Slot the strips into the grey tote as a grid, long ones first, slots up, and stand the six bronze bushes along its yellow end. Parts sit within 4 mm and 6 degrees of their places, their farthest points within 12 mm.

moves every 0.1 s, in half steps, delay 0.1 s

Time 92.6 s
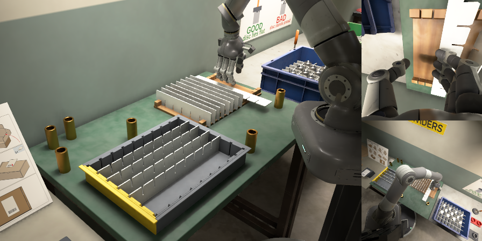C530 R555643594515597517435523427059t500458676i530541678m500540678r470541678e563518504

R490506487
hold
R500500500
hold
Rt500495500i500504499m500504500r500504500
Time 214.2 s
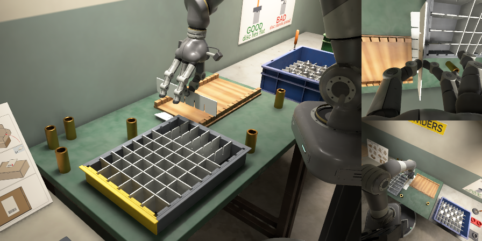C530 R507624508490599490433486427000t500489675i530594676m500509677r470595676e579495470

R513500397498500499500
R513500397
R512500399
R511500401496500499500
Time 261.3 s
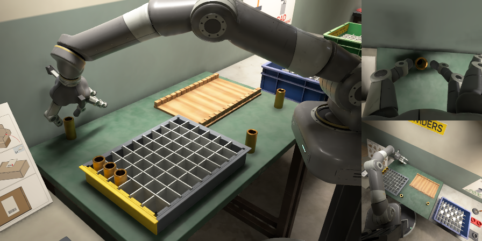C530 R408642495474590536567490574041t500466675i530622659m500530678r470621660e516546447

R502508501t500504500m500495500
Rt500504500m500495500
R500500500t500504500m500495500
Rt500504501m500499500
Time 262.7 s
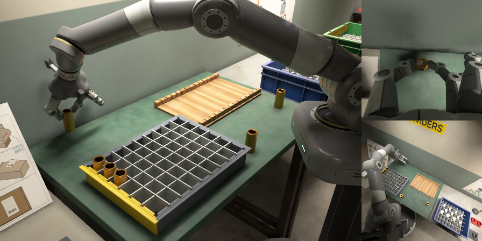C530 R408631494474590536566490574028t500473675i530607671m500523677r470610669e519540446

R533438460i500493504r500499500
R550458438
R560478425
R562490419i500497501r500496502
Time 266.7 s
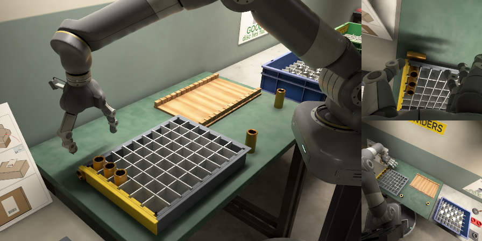C530 R433633452500600507549494587137t500447675i530624658m500607669r470575681e524533442

R483528500486488481500t500504498r500495500
R485526500488490482500m500507495r500495500
R487520499491492486500t500502498r500495500
R492514499495496491500t500503498m500503498r500495500
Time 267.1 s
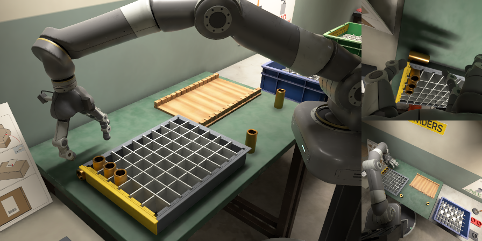C530 R430639452515599498541496591144t500452673i530624658m500619661r470569681e515550447

R498506499497498497500m500503498r500496499
Rt500502498m500503498r500496499
R499500502m500503498r500496499
Rt500502498r500495499
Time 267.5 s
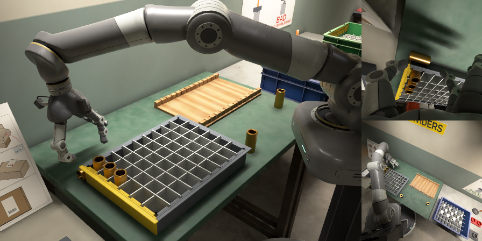C530 R429641451517598496539497592145t500454671i530624658m500623658r470563680e514553447

Rt500503498r500495499
R501506498t500503499r500495499
R500514494497500501500r500495499
R500526489
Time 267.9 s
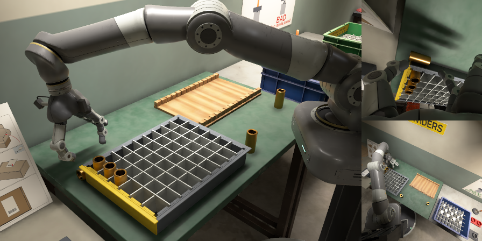C530 R429642451517598496539497592144t500457669i530624658m500624657r470557679e513553447

R501534487497502503500t500499501
R501538487t500498502
R502534490t500497502
R503532493499500502500
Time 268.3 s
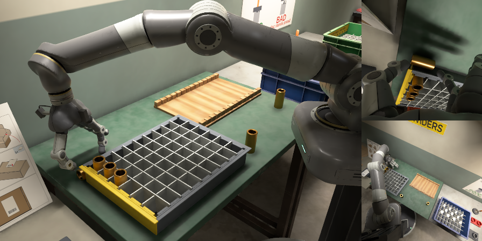C530 R429649448516599494540499592144t500457670i530624658m500624658r470555678e513555447

R503528497t500501500
R503522499t500501499
R503518499t500501500
R503512499t500499501
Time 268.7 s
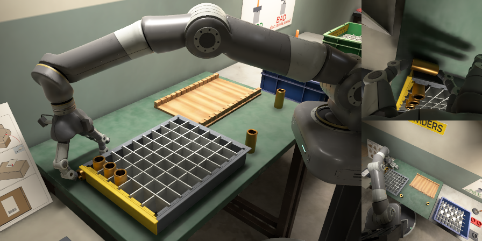C530 R430655448515599493540500592145t500456671i530624658m500624658r470555678e513555447

Rt500499501
R500500500t500501499
Rt500501499
Rt500495500r500498500
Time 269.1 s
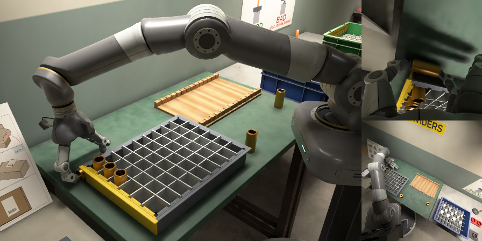C530 R430656447515599493540500592145t500457671i530624658m500624658r470555678e513556446

R500500500t500514499r500487500
Rt500515501r500487500
Rt500514502r500487500
Rt500514501r500487499
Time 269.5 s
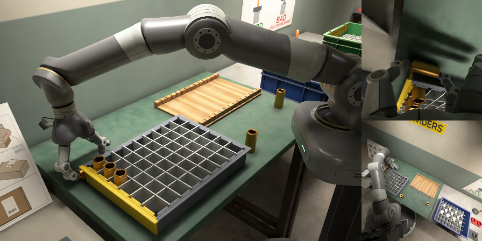C530 R430656447515599494540500592134t500467672i530624658m500624658r470544679e513556446

Rt500520496r500486498
Rt500520494r500486498
hold
Rr500486498
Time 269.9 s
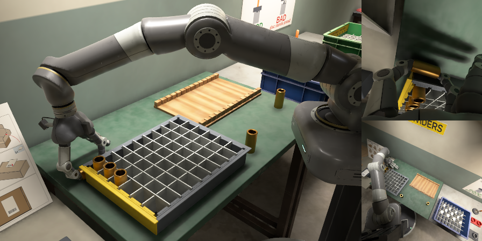C530 R430656447515599493540500592127t500474673i530624658m500624658r470546679e513555447

hold
Rt500513495r500484498
hold
hold
R493496506
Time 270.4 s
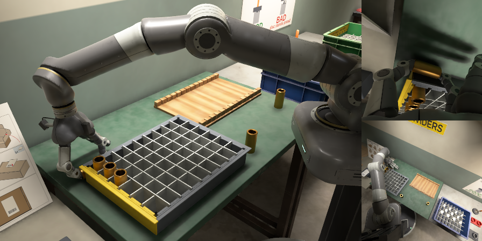C530 R430656447515599493540500592125t500476672i530624658m500624658r470548679e513555447

R486494514
R481490525502500501500
R480488533503500503500
R486488542504500506500
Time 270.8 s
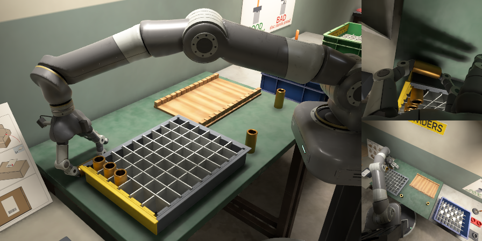C530 R427655451515599494540499592126t500476672i530624658m500624658r470548679e511560449

R490492548506500507500
R491494550507500509500
R491496550509500510500
R491500544508502507500
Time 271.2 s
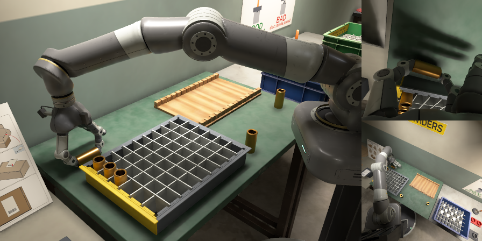C530 R424654462509600499540498592126t500476672i530624658m500624658r470548679e512557452

R493504534507500505500
R495506524503500503500
R497504514501500503500
R500502506
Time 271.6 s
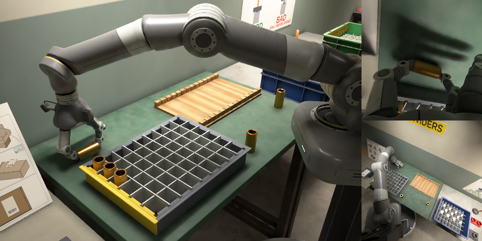C530 R422655469505600502540496591126t500476672i530624658m500624658r470548679e512557453

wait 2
R500500500t500509497r500493500
Rt500503499r500496500
Rt500499500r500499500
Rt500497500
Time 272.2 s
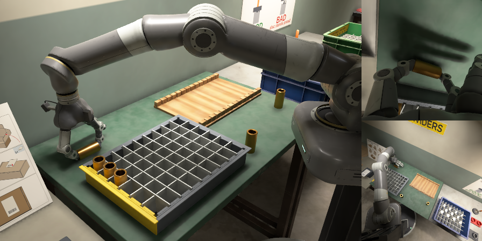C530 R422656469505600502540496591125t500476672i530624658m500624658r470549679e512557453

Rt500496500r500498500
Rt500496500
Rt500483503m500485511r500526502
Rt500465503i500501499m500478515r500560490
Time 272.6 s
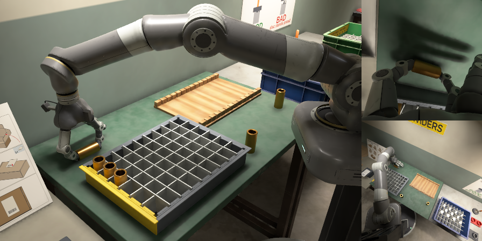C530 R422656469505600502540496591129t500471672i530624658m500624658r470550679e512557453

Rt500451504m500475516r500564482
Rt500448501m500481510r500539484
Rt500458498m500487506r500517490
Rt500473495r500511492
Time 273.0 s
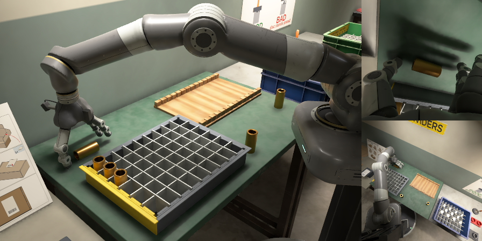C530 R422655469505600502540496591153t500421678i530625657m500597675r470613666e512557453

Rt500499499m500491502r500510492
R500498500t500512500m500485501
R499494497t500513501m500486501
R499484497t500511499m500488500
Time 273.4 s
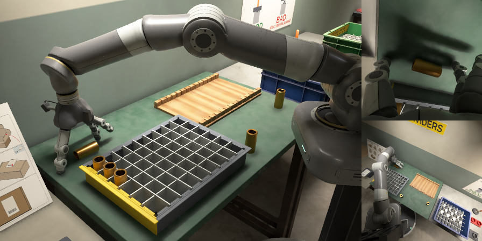C530 R422656469505600502540496591144t500415677i530625657m500582678r470623658e512557453

R500470500t500509500m500488500
R500452500t500507500m500488500
R500444500500496500500t500506500m500488500
R501458498500484500500t500506500m500488500
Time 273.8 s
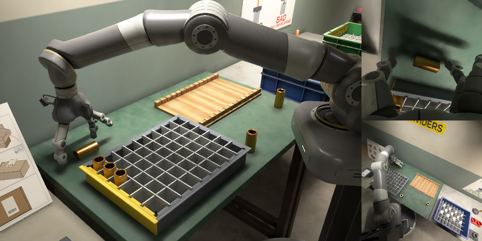C530 R422648469505600502540496592120t500425676i530625657m500567678r470624657e514553453

R501478496503474499500t500507499m500488500
R501494496503470499500t500508499m500488500
R500500496502468501500t500509499m500488500
R501502498502466501500t500509500m500488500
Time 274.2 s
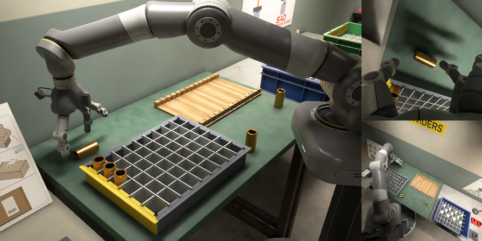C530 R422643468504600505521495598097t500433676i530625657m500553678r470624657e515550452

R501500496502466501500t500510500m500488500
R500500494502468501500t500510500m500489500
R500500496502468501500t500510500m500495500
R501500498502468501500t500510500m500496500
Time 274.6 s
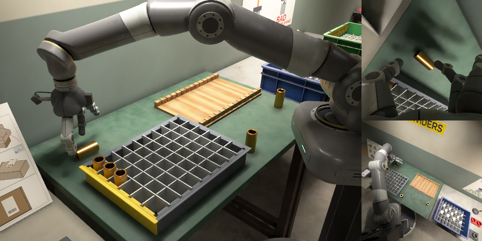C530 R422644467502600507495493600074t500443676i530625657m500540678r470624657e516548452

R501502498501468503500t500512500
R501500496501468503500t500512500
R501500496502468501500t500507500
R501500496502468501500t500505499i500497502m500489498r500498502
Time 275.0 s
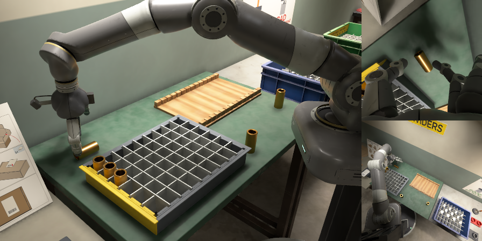C530 R422644467499600508471492595059t500455676i530625657m500537678r470624657e517545452

R501502496500468500500t500503500i500499500m500499500r500501500e507488514
R501500498499468502500t500506499i500499501m500493498r500499501
R501500498501468503500t500503501i500502498m500505501r500501499
R501500496501468503500t500502500
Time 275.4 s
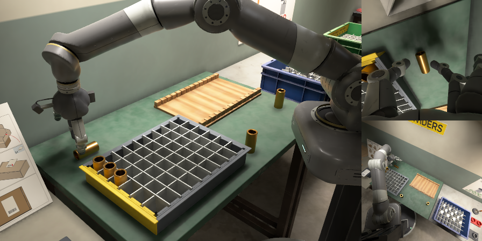C530 R422644466496600508448491585049t500460675i530624658m500532677r470623659e518542454

R501500496499470502500r500504496
R501500498500474500500
R500500500502480501500
R501500498499486502500
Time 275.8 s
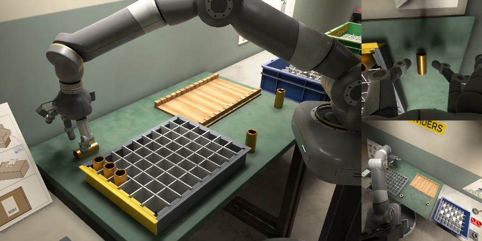C530 R422644465493599507431490572052t500461676i530624657m500536678r470622660e520540456

R501500498499492502500
R499500502500496500500
hold
hold
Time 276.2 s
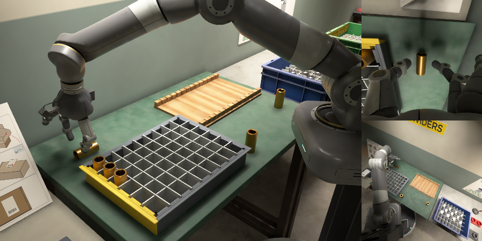C530 R422644465492599507427490567052t500461676i530624656m500536678r470622660e520540456

hold
R499516502t500505500m500495500r500503497
R499534504500502500500
R498544506m500495500
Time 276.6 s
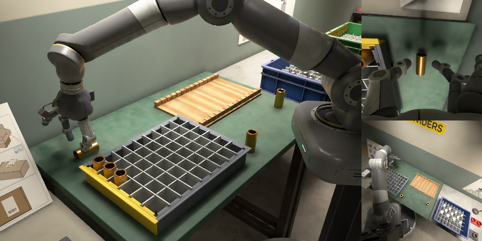C530 R422647465492599507427490568049t500463676i530624656m500534678r470621660e519541457

R499542504t500504500m500495500
R499532502t500504500m500495500
R500520500t500504500m500495500
R500508500t500504500m500495500
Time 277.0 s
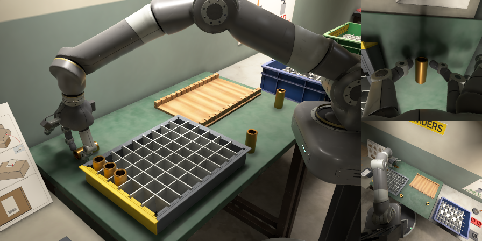C530 R422655466493599507428490568038t500468676i530624656m500528678r470621660e517545457

Rt500504500m500495500
Rt500504500m500495500
Rt500499500m500499499
Rt500503499i500499501m500494498r500503498
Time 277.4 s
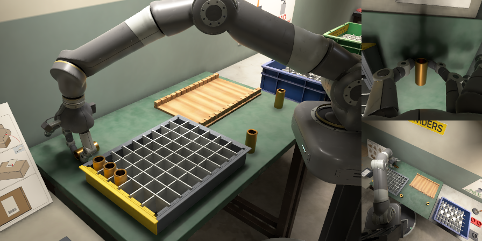C530 R422655466492599507428490568031t500471676i530624656m500525679r470621660e517545457

Rt500507498i500497503m500488496r500499501
Rt500510497i500493505m500485495r500494505
R500498500i500492506r500492506
R503490503t500510497i500492506m500486495r500491507
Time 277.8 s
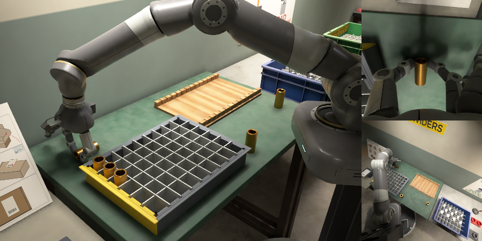C530 R422655466492599507428490568029t500471675i530620660m500523678r470619662e517545457

R506480507i500492505r500493505
R508476507i500492505r500492505
R508478507i500493505r500493504
R507476509i500495503r500493504
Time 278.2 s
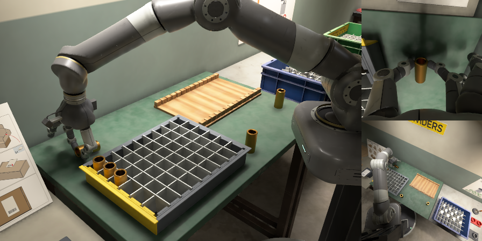C530 R423652467492599507428490568029t500471675i530610667m500523678r470608670e519542458

R511476511i500495503r500493504
R513480512i500494504r500493504
R512482513
R512486513i500495503r500496502
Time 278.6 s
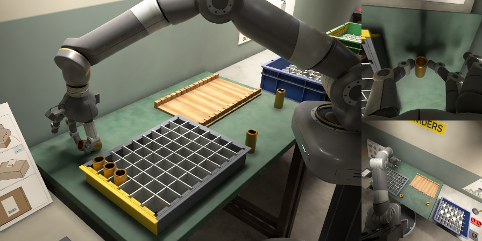C530 R425647470492599507428489568029t500471675i530604671m500523678r470600674e521538459

R514486514i500494503
R514486514i500494503
R516488515
R516490515i500496502r500498500
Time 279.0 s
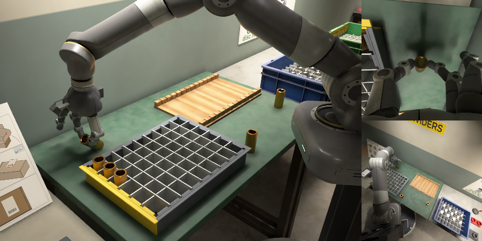C530 R428645473492599507428490568029t500471675i530598674m500523678r470598675e523534460

R517492517
R517494517r500498501
R517496517
R515498517
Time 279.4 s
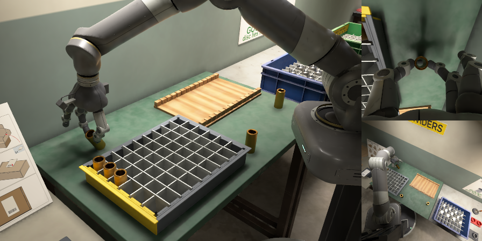C530 R432643476492599507428490568029t500471675i530595676m500523678r470596676e526531462

R517500517
R517502517
R515502517
R509502510
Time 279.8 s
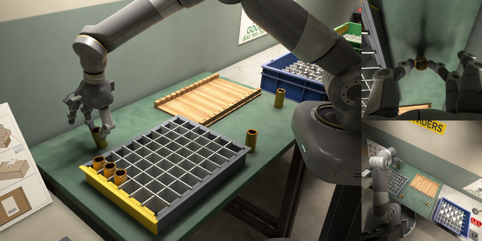C530 R435643480492599507428489568029t500471675i530595676m500523678r470595676e528529464

hold
R501502498
hold
R500500500t500512496i500501500m500483494r500501499
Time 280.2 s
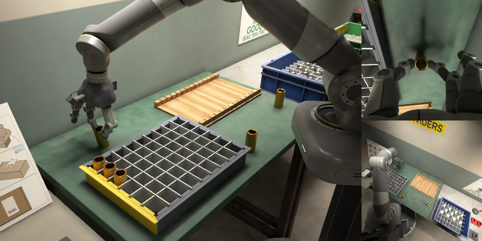C530 R436643481492599507428490568029t500471675i530595676m500523678r470595676e528528464

R500490500t500519493i500503499m500472488r500503498
R500474500t500523491i500501500m500466484r500502499
R500444500r500500499
R501422498500502500500i500498501r500498501
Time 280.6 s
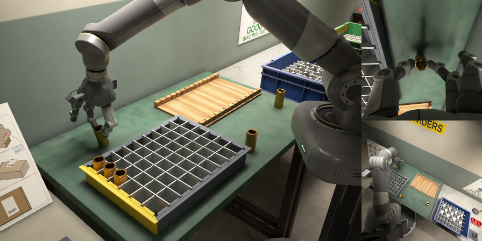C530 R436640481493599507427490568027t500472675i530597675m500523677r470597675e530526463

R503412493500506500500
R509416484500510500500
R517436468498520499500
R524462456497532501500
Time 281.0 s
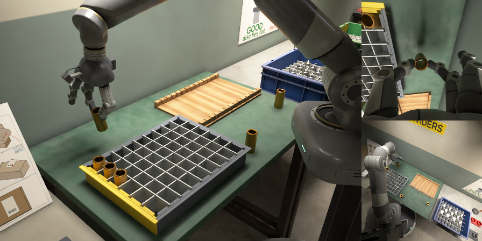C530 R437622478492599507432489573027t500472675i530596676m500523677r470595676e536519460

R527484448497536501500
R527494448497536501500e522478477
R530498447497536501500
R529498449497536503500
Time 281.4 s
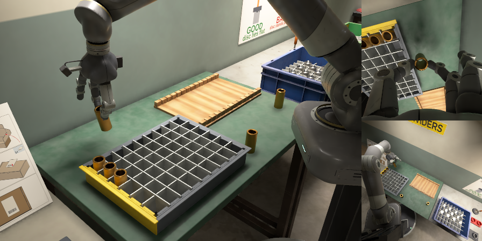C530 R443619467493599507454491588027t500472675i530595676m500523677r470595676e541513454

R528498447497536503500
R530498447497536503500
R528498447497536503500
R529498449499536502500
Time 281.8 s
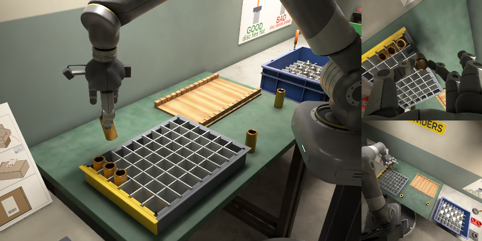C530 R449619455492599506481492598027t500472675i530595676m500523677r470595676e546509447

R529498449499536502500
R528498447499536504500
R528496447499536504500
R530498447499536504500
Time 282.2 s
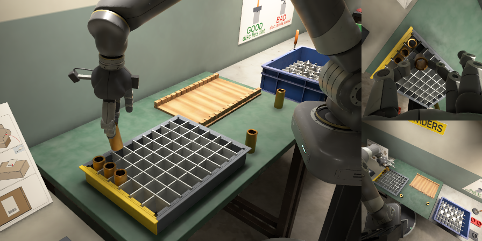C530 R456619444491599508509493599027t500472675i530595676m500523677r470595676e551506440

R527498448499536504500
R527498448501536503500
R529498449501536503500
R530496447500536504500
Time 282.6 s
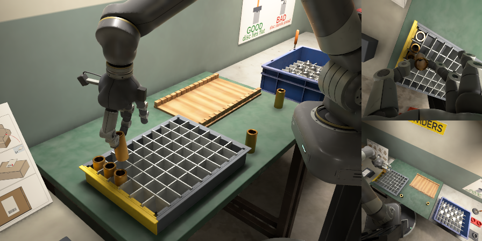C530 R462619432491599510537494593027t500472675i530595676m500523677r470595676e555504434

R529498449500534504500
R526498450501532503500
R521502459501528503500
R517506468499524502500
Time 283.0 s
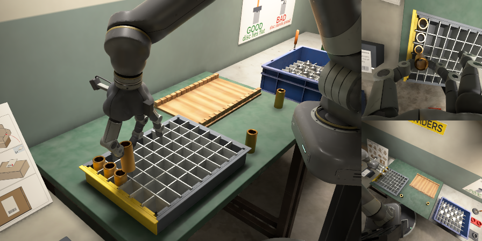C530 R468619421491599513559495580027t500472675i530595676m500523677r470595676e559503428

R512510481500514500500
R506512490500506500500
R501508496
R500502500
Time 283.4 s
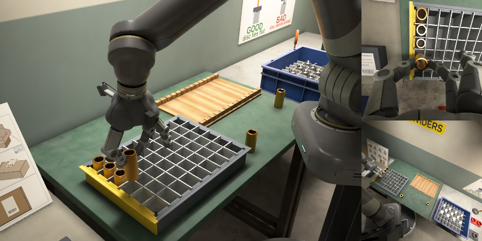C530 R470622417492599514567495574027t500472675i530595676m500523677r470595676e559504426

R500498500500500500500
R500498500
R500500500
R500504500503500503500
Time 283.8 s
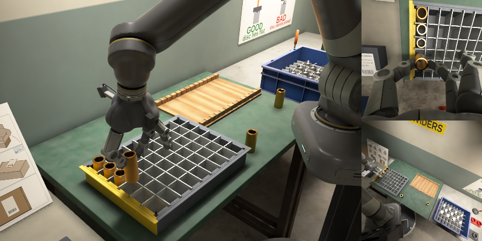C530 R469622417492599514567495574027t500472675i530595676m500523677r470595676e559504426

R501510498506500507500
R501516498508500507500
R501522498508500507500
R500530500
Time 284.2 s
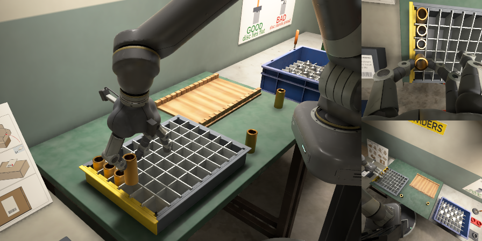C530 R469625417487597518567495574027t500472675i530595676m500523677r470595676e559504423

R503538499502500501500
R500548500
R500552500
R500542500
